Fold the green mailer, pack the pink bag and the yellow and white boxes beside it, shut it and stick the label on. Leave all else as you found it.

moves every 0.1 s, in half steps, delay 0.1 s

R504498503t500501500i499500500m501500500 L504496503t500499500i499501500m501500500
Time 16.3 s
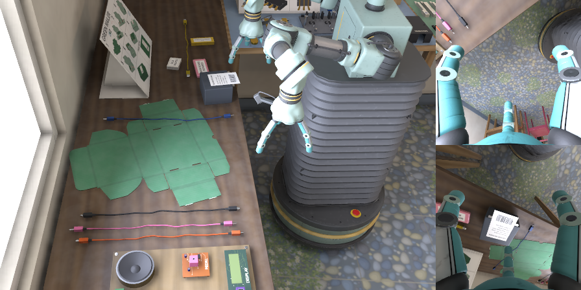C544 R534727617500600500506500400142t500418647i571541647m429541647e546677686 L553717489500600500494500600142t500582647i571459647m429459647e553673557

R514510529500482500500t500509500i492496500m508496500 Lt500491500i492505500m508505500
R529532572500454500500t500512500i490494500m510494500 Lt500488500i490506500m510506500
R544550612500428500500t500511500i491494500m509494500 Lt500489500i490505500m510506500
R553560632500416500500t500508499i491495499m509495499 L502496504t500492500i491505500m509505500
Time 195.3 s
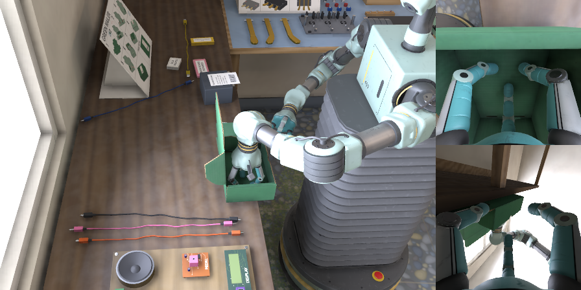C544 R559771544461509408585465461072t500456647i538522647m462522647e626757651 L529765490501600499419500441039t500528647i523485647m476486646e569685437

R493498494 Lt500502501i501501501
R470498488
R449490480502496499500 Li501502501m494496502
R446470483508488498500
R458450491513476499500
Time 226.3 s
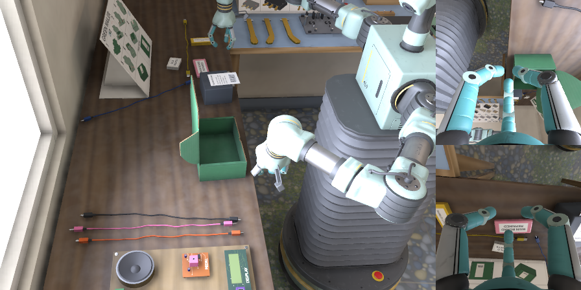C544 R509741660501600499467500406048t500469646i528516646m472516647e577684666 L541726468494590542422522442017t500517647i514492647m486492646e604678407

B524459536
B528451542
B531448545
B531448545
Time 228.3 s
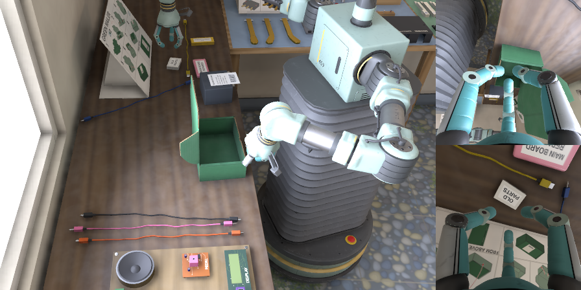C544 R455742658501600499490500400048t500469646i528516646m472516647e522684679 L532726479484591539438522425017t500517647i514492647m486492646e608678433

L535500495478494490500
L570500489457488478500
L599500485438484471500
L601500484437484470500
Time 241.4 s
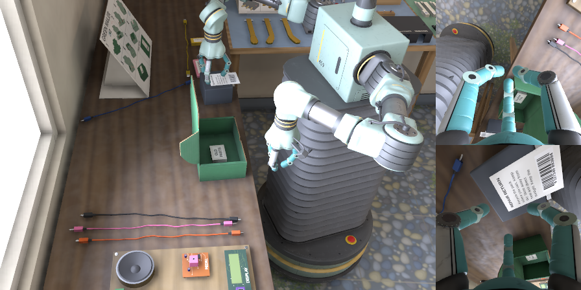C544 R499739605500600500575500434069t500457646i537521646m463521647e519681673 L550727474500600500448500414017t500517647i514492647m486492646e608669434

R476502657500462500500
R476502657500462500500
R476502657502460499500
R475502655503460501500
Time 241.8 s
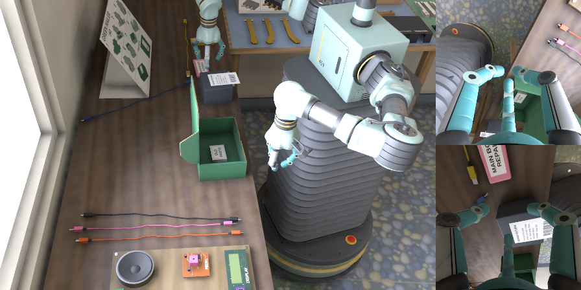C544 R494739632500600499588499452069t500457646i537521646m463521647e533682691 L550727475500600500448500414017t500517647i514492647m486492646e608669434

R475502655501460502500
R477502654501462502500
R478502656500462500500
R478502656503462501500
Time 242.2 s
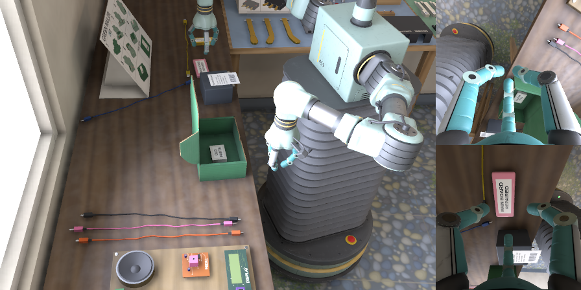C544 R490740658500600499596499472069t500457646i537521646m463521647e547684701 L550727475500600500448500414017t500517647i514492647m486492646e608669434

R476502657503460501500
R475502655503460501500
R475502655500460500500
R477502654500460500500
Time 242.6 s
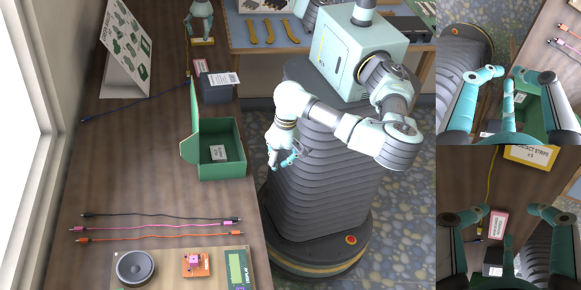C544 R486741685500600499600499495069t500457646i537521646m463521647e553685705 L550727475500600500448500414017t500517647i514492647m486492646e608669434

R477500654501460502500
R477500654503460501500
R482500627503468501500
R490498578503480501500
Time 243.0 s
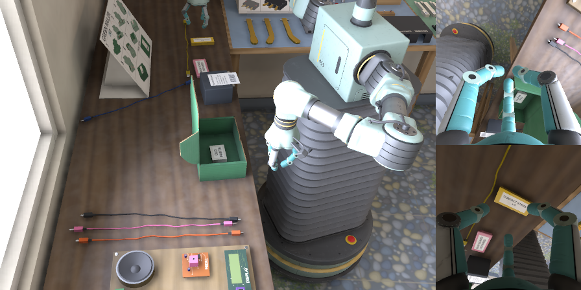C544 R482742711501600499599499517069t500457646i537521646m463521647e552685704 L550727475500600500448500414017t500517647i514492647m486492646e608669434

hold
hold
hold
hold
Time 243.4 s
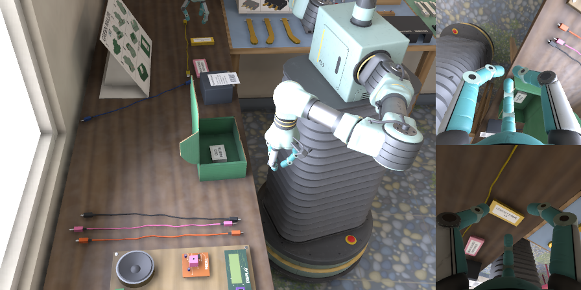C544 R481742715500600500598500520069t500457646i537521646m463521647e551685704 L550727475500600500448500414017t500517647i514492647m486492646e608669434

hold
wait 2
R502496495
hold
hold
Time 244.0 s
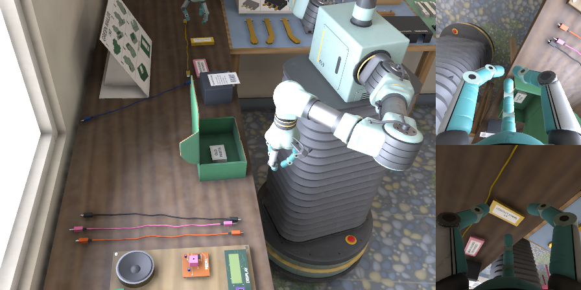C544 R481742714500600500598500520069t500457646i537521646m463521647e551685704 L550727475500600500448500414017t500517647i514492647m486492646e608669434

hold
hold
R507508492500532500500t500496500i503502500m496502500
R512518483500564500500
R516526477500588500500
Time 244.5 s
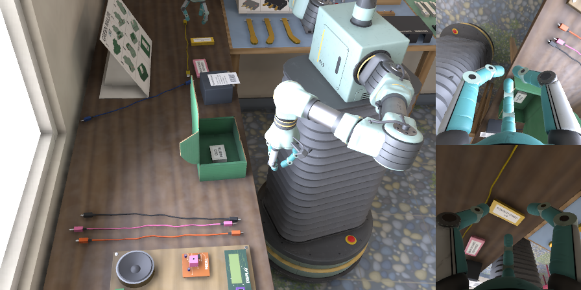C544 R482743714500600500599500512073t500455646i539522646m461522647e552685704 L550727475500600500448500414017t500517647i514492647m486492646e608669434

R517526475500596500500m499501500
R517528475500598500500
R518528476500600500500
R515528475501600502500
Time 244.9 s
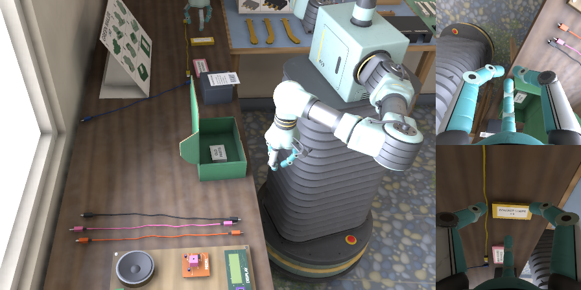C544 R484748710501600500591499458077t500453646i540523646m460523647e554687706 L550727475500600500448500414017t500517647i514492647m486492646e608669434

R515528475501600502500
R517528475500598500500
R518530476498596501500
R514542478498584501500
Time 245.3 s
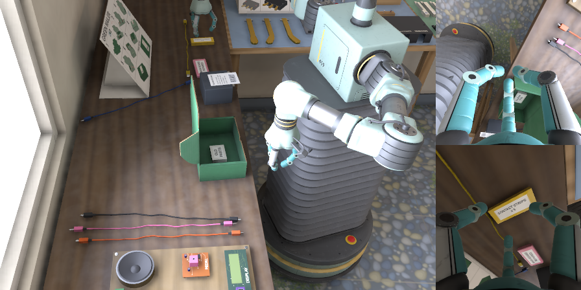C544 R486754706500600500553500415077t500453646i540523646m460523647e557688707 L550727475500600500448500414017t500517647i514492647m486492646e608669434

R512556483500570500500
R508558489500544500500
R506548495
R503528496
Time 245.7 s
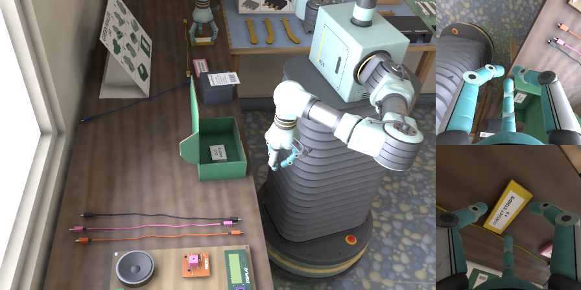C544 R488763703500600500518500402077t500453646i540523646m460523647e557689707 L550727475500600500448500414017t500517647i514492647m486492646e608669434

hold
hold
hold
Rt500504500i496498500m504498500
Rt500505500m504497500
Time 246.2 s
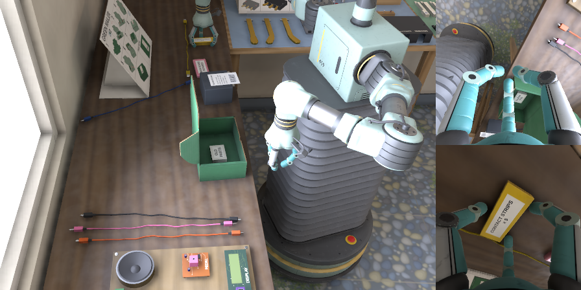C544 R488766703500600500517500401077t500453646i540523646m460523647e556689707 L550727475500600500448500414017t500517647i514492647m486492646e608669434

Ri496498500m504497500
Rt500505500i496498500m504497500
Rt500504500i496498500m505498500
Rt500504500i496498500m505498500
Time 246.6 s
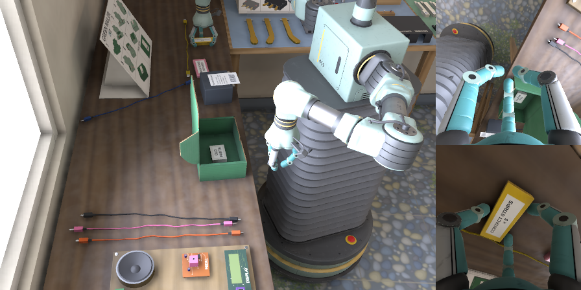C544 R488766703500600500517500401065t500460646i535520647m465520647e556689707 L550727475500600500448500414017t500517647i514492647m486492646e608669434

Rt500504500i496498500m505497500
Rt500504500i496498500m505497500
Rt500499500i496497500m505497500
Rt500499500i496497500m499500500
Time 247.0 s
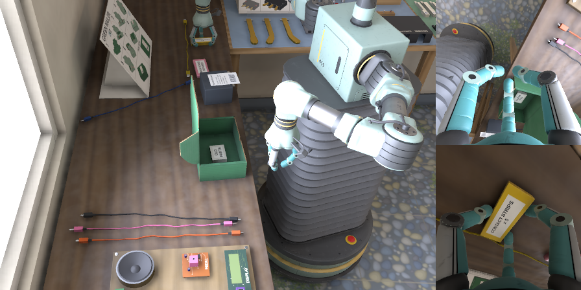C544 R488766703500600500517500401057t500463647i531519647m470518647e556689707 L550727475500600500448500414017t500517647i514492647m486492646e608669434

Ri496497500
Ri496497500
Ri498499500
Rt500504499i496497498m506496498
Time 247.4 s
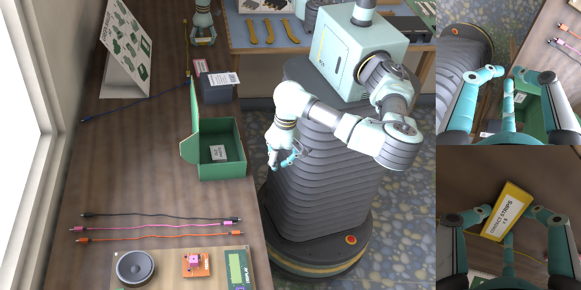C544 R488766703500600500517500401056t500461647i528516647m469518647e556689707 L550727475500600500448500414017t500517647i514492647m486492646e608669434

Rt500508498i493495497m510494497
Rt500510498i490493496m513493496
Rt500510498m508494498
R502484499t500511498i493493498
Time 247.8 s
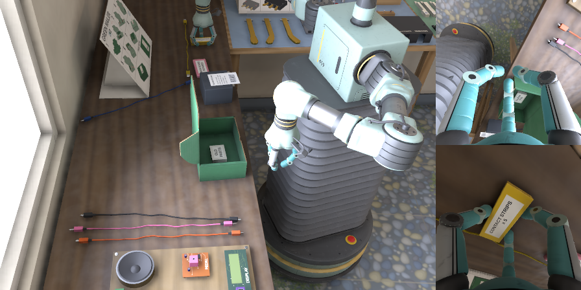C544 R488766703500600500517500401047t500462646i523515645m477516645e556689707 L550727475500600500448500414017t500517647i514492647m486492646e608669434

R502466499i496493498m502494499
R502428499t500510498i497492498m502493499
R504396498
R504372498
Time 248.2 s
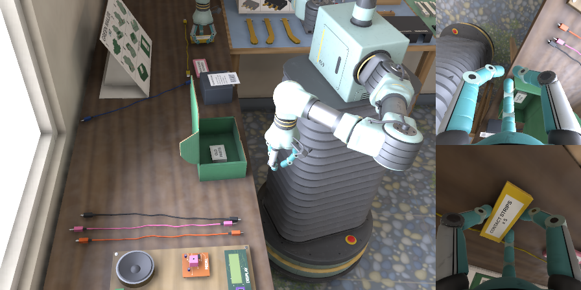C544 R488759703500600500517500401046t500462647i522515645m477515645e558688707 L550727475500600500448500414017t500517647i514492647m486492646e608669434

R504372498
R502408499i498491498m501493498
R502450499
hold
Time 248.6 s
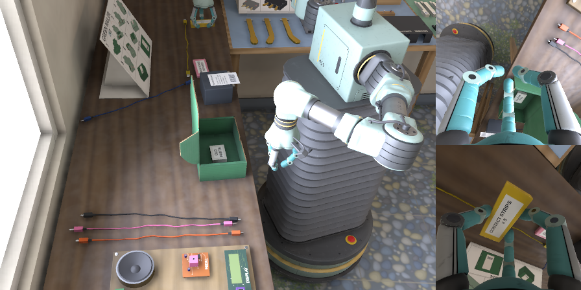C544 R488741703500600500517500401046t500462647i523514645m477515645e558686708 L550727475500600500448500414017t500517647i514492647m486492646e608669434

hold
Ri498492498m500493499
hold
R506496471500494500500
